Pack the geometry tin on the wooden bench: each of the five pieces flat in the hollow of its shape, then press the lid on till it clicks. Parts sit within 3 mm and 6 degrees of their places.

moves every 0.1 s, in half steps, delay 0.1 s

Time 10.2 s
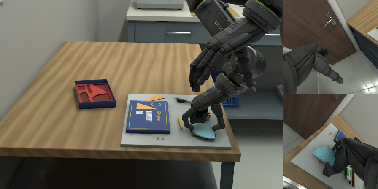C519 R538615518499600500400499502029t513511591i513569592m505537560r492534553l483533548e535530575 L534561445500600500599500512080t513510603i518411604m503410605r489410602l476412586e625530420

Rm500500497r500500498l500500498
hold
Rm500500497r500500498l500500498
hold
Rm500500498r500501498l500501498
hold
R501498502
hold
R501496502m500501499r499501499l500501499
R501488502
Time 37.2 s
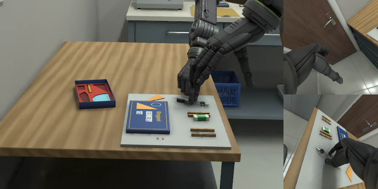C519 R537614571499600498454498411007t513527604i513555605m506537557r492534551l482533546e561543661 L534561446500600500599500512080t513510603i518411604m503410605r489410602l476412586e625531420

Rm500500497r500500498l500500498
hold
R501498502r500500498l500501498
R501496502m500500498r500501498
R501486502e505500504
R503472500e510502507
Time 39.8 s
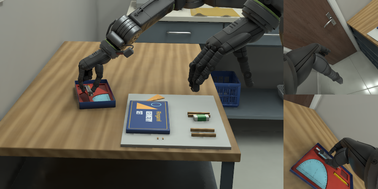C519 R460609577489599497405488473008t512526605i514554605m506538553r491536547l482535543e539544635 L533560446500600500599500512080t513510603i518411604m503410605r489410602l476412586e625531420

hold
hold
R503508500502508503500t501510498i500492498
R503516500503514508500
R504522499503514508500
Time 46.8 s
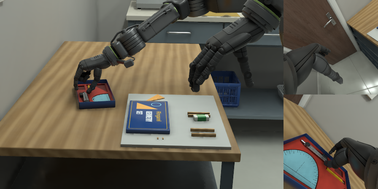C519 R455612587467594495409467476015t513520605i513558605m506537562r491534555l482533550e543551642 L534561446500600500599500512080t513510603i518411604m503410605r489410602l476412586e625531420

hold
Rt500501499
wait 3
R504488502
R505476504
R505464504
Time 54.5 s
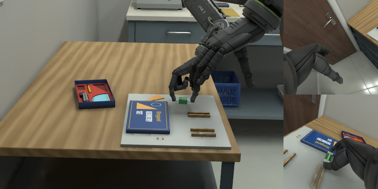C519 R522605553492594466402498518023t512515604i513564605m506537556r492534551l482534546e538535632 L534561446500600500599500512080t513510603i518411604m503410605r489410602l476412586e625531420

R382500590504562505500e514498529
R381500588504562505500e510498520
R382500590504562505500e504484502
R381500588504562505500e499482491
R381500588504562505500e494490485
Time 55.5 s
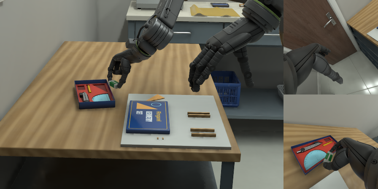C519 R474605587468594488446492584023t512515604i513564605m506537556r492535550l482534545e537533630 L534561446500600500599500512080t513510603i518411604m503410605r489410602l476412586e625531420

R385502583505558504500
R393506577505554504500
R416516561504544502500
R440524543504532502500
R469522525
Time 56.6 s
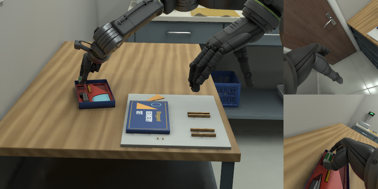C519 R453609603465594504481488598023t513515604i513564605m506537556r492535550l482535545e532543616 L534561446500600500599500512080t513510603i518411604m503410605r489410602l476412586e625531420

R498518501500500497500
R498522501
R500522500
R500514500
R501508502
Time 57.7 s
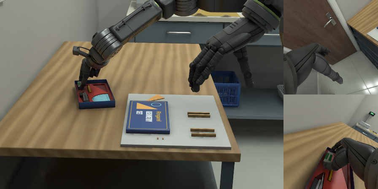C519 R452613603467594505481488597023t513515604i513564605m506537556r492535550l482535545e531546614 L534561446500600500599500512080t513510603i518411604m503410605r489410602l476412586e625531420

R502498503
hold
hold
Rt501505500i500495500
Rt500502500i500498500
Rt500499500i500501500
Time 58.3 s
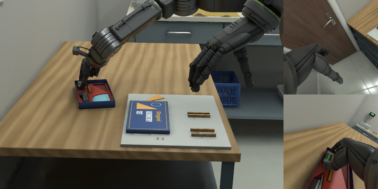C519 R452613603468595505480488597023t513515604i513564605m506537556r492535550l482535545e531546614 L534561446500600500599500512080t513510603i518411604m503410605r489410602l476412586e625531420

Rt500499500i500501500
Rt500498500i500502500
hold
hold
Rt500499500m500500503r500500502l500500501
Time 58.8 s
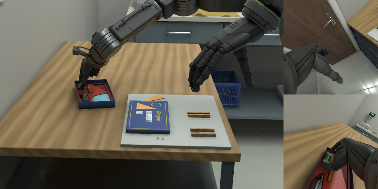C519 R452613603468595505480488597027t513513604i513566605m506537556r492535550l482535545e531546614 L534561446500600500599500512080t513510603i518411604m503410605r489410602l476412586e625531420

R501496502i500501500m500500504r500498503
R501482502m500500505l501498503
R501466502r500499503e500480500
R504452502m499500503l500499503e500468503
R504446502r500500502l500500502
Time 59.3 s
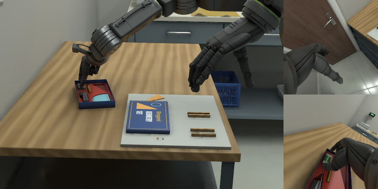C519 R452609603468594505480488597028t513512604i513567605m506537561r492534554l482533548e531543615 L533561446500600500599500512080t513510603i518411604m503410605r489410602l476412586e625531420

R504458502
Rr500500501l500500501
Rl500500501
hold
hold
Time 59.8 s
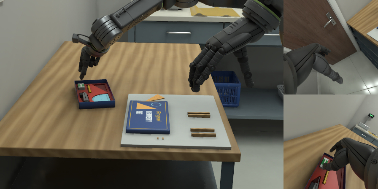C519 R452604603468595505480488597028t513512604i513567605m505537562r492534555l482533550e532540616 L534561446500600500599500512080t513510603i518411604m503410605r489410602l476412586e625531420

hold
Rt500497501i500503501
Rt500491501i500511501
Rt500483500i500517499
Rt500481498i500518497
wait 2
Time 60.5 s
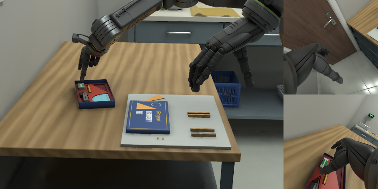C519 R452604603468595505480488597057t513492604i512587604m505537562r492534555l482533550e532540616 L534561446500600500599500512080t513510603i518411604m503410605r489410602l476412586e625531420

hold
hold
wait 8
R523498494499492496500t500505501i500495501e505482511
R548500488500484493500t500510499i500488497e509466526
R582500478499470486500t500514494i500482489e517452547
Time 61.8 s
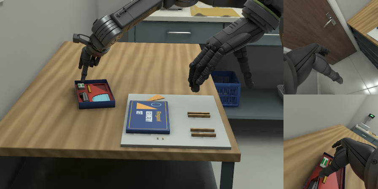C519 R454604602469595504477489597053t513494604i512583604m505537562r492534555l482533550e532537617 L533561446500600500599499512080t513510603i518411604m503410605r489410602l476412586e625531420

R609502471500462483500t500514488i501486488e524450561
R629504464500454480500t500511488i501490491e531450567
R638504460501450477500t500507492i500497496
R642504457502448476500i500497499e531454549
R643504456504446475500i500499499e528450532
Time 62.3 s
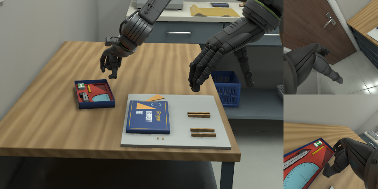C519 R478605594480598497448492585028t513511591i513567591m505537562r492534555l482533550e538528629 L534561446500600500599500512080t513510603i518411604m503410605r489410602l476412586e625531420

R645504455505446477500t500502499i501496499m500500499e524456522
R644508453508448477500t500501500i500499500m501500500e518464514
R637516458509450479500t500501500e509478506
R625524462509454481500e501490494
R597534470507464485500i500501500
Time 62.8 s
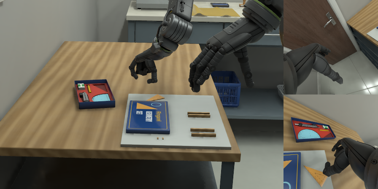C519 R504607585495600498422497562026t513513591i513565591m506537562r492534555l482533550e541521632 L534560446500600500599500512080t513510603i518411604m503410605r489410602l476412586e625531420

R566538479505476489500
R539530489503486493500
R519518496
hold
hold
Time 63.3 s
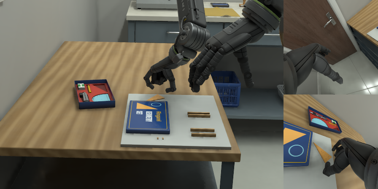C519 R513612583500600500415500553026t513513591i513566591m506537562r492534555l482533550e539523630 L534561446500600500599500512080t513510603i518411604m503410605r489410602l476412586e625531420

hold
hold
R500512503
R499524506499498498500
R499532506
R499528506
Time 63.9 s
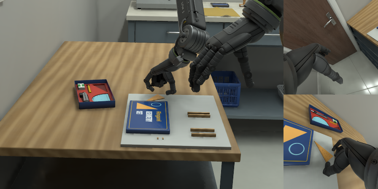C519 R513615583501600500415501553026t513513591i513566591m506537562r492534555l482533550e539525630 L534561446500600500599500512080t513510603i518411604m503410605r489410602l476412586e625531420

R500520503
hold
hold
hold
R502500503t500503500i500497501
Rt501505500i501495501
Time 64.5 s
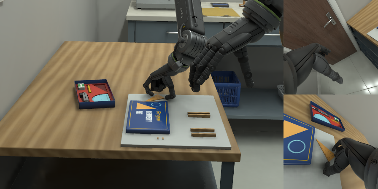C519 R513618583501600500415501553026t513513591i513565591m506537562r492534555l482533550e538527630 L534561446500600500599500512080t513510603i518411604m503410605r489410602l476412586e625531420

hold
Ri500495500
Rt500501500i500496500
Rt500501500
Rt500502500
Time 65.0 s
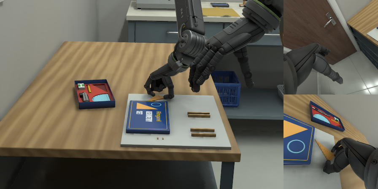C519 R513618583501600500415501553018t514518591i514559591m506537562r492534555l482533550e538527630 L534561446500600500599500512080t513510603i518411604m503410605r489410602l476412586e625531420

Rt500500499
Rt500502499i501496499m499500499r500500499l500500499
R502498503t500503499m500500497r500500497l501500498
Rt500504499i501495498
R501496502t500504499i500495499m500500497l501500498
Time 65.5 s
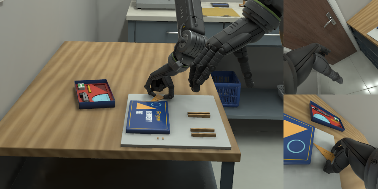C519 R513618583501600499415501553016t514519590i515557591m506537560r492534553l482533548e538527630 L534561446500600500599500512080t513510603i518411604m503410605r489410602l476412586e625531420

R501492502i500497500m500500497r500500498l500500498
R501482502
R498468504500496500500r500501498l500501499e510476507
R474454516499482498500t500500501i499503501m500500505r500501503l500500503e525466529
R447448529498464497500e543474567
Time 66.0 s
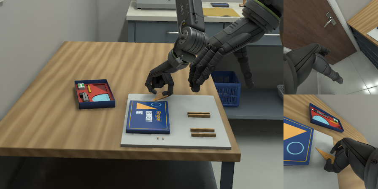C519 R512614584501600500414501550011t514522590i515554591m505537558r492534551l482533547e540524632 L534561446500600500599500512080t513510603i518411604m503410605r489410602l476412586e625531420

R414454545495444494500e556506595
R390468557494430492500i500501500r500500502e560538607
R377480566494422492500l500500501e553558595
R371488571496418491500e539566571
R369490572497416492500e522566544
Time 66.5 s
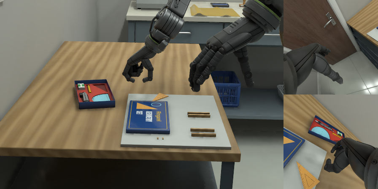C519 R492608593509600499401509509013t514522590i514557592m505537562r492534555l482533550e550529649 L534560446500600500599500512080t513510603i518411604m503410605r489410602l476412586e625531420

R368492570497416492500e501562514
R373496567498420494500e479552485
R382500562498426497500
R406508548497440500500
R435518532497456500500
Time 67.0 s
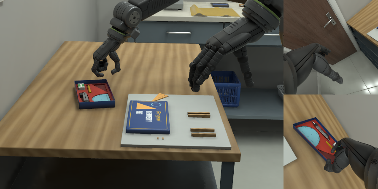C519 R469607606514599504410515459013t514522590i514557592m505537562r492534555l482533550e547540647 L533561446500600500599500512080t513510603i518411604m503410605r489410602l476412586e625531420

R463518517
hold
hold
hold
hold
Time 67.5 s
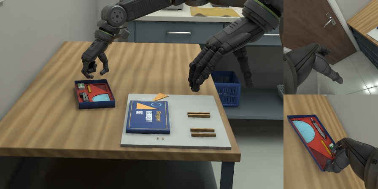C519 R464610608514599505415515449013t514522590i514557592m505537562r492534555l482533550e544544644 L534560446500600500599500512080t513510603i518411604m503410605r489410602l476412586e625531420

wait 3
R520498493501508502500t499494500i499505499
R539496486500518503500t499491500i499508499
R570494474499532506500
R595492464499542508500t500496500
R614490457499550508500
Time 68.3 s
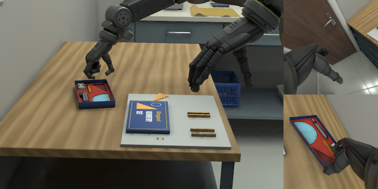C519 R470610606513599504410513458025t513514591i513565591m505537562r492534555l482533550e548539650 L533561446500600500599499512080t513510603i518411604m503410605r489410602l476412586e625531420

R623490451497556510500e541470540
R626490449497558510500e530484528
R626490446498560511500e519490516
R626490449501560512500
R624492450501560512500
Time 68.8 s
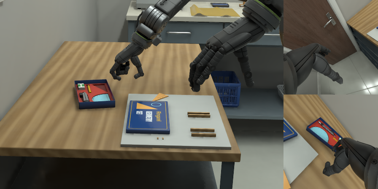C519 R493608596507600500400507494026t513513591i513565591m505537562r492534555l482533550e555536656 L534561446500600500599499512080t513510603i518411604m503410605r489410602l476412586e625531420

R617500453503556510500
R606510459503550510500e458498459
R581524469502538506500e453494445
R554530479502526503500e458486452
R530526491e471492459
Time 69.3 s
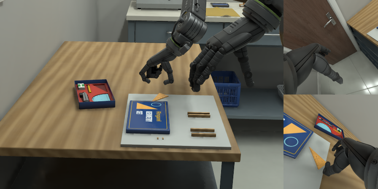C519 R513610587500600500404500527026t513513591i513565591m505537562r492534555l482533550e548535649 L534561446500600500599500512080t513510603i518411604m503410605r489410602l476412586e625531420

hold
R507506500
R504502502500502500500
hold
hold
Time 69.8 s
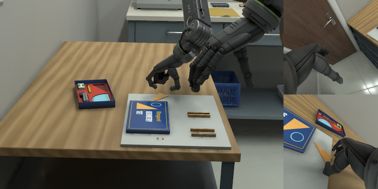C519 R516613586500600500405500532026t513513591i513565591m505537562r492534555l482533550e547535646 L534561446500600500599500512080t513510603i518411604m503410605r489410602l476412586e625531420

hold
R501512504
R499524506500498500500
R500532507
R501530504
hold
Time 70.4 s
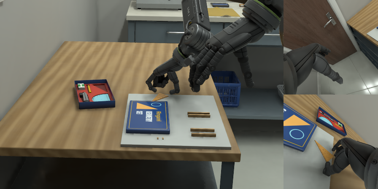C519 R515617587500600500405500531026t513513591i513565591m505537562r492534555l482533550e546537646 L534561446500600500599500512080t513510603i518411604m503410605r489410602l476412586e625531420

R501510502
hold
hold
Rt500503500i500498501
R502500503t500505500i500496501
hold
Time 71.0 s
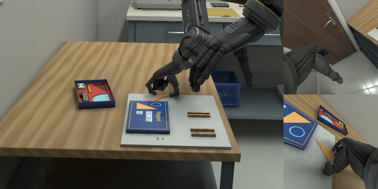C519 R515618587500600500405500531023t513515591i513564591m505537562r492534555l482533550e546538646 L534561446500600500599500512080t513510603i518411604m503410605r489410602l476412586e625531420

Ri501495500
Ri501495500
Rt501501500
Rt500498500i500499500
Rt500501499i500498499m500500499r500500499l500500499
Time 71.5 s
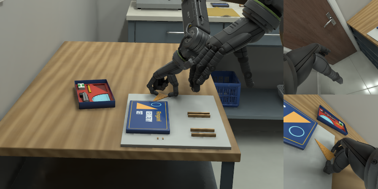C519 R515618587500600500405500531019t514517591i514559591m505537562r492534555l482533550e546538646 L534561446500600500599500512080t513510603i518411604m503410605r489410602l476412586e625531420

Rt500503499i500497499m500500497r500500497l501500498
Rt500505499i500496499
Rm500500497l501500498
Rm500500497r500500498l500500498
Rr500500498l500500498
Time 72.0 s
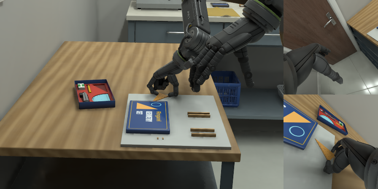C519 R516618587500600500405500531018t513518591i514560591m505537558r492534552l483533548e546538646 L534561446500600500599500512080t513510603i518411604m503410605r489410602l476412586e625531420

Rm500500497r500500498l500500498
hold
Rm500500498r500500498l500501498
R501500502
R501498502
hold
R501494502m500501499r499501499l500501499
R501484502
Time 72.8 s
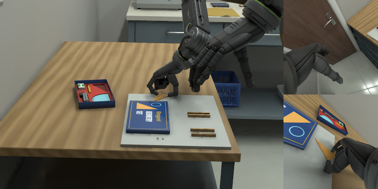C519 R515618587500600500405500531018t513518591i514560591m505537555r492534549l482534544e546538646 L534561446500600500599500512080t513510603i518411604m503410605r489410602l476412586e625531420

R501472502
R503460500
R503456500
R501464502e509478509
Re504484502
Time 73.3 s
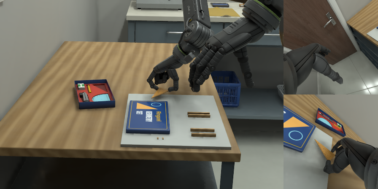C519 R515612587500600500405500531019t513518591i514560591m505538554r491535548l482535544e548535648 L534561446500600500599500512080t513510603i518411604m503410605r489410602l476412586e625531420

hold
hold
hold
hold
R480498510497490500500
R455496520496476498500
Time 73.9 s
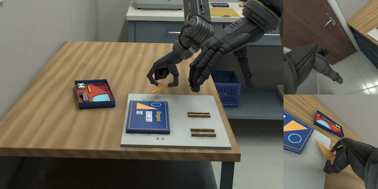C519 R515610587500600500405500531019t513518591i514560591m505538554r491535548l482535544e548533648 L534561446500600500599500512080t513510603i518411604m503410605r489410602l476412586e625531420

R420494536494458495500
R392490548494444492500e547520552
R373490557494434492500e539524544
R362488562494430492500
R358486563493428493500e496512498
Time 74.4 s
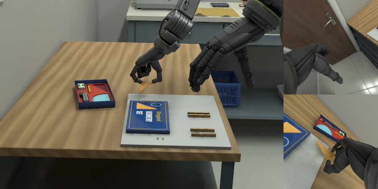C519 R498609594507600498400507500018t513518591i514559591m505538554r491535548l482535544e555536656 L534560446500600500599500512080t513510603i518411604m503410605r489410602l476412586e625531419

R355486562493428493500t501503499i501495499r500501500e474522477
R357484558494430495500
R365488553495434496500t500498501i499502501m500499508r500499507l500498506
R393500540493446497500t500499501m500500506r500499505l500498504
R425512527494460499500i499504501m500500505
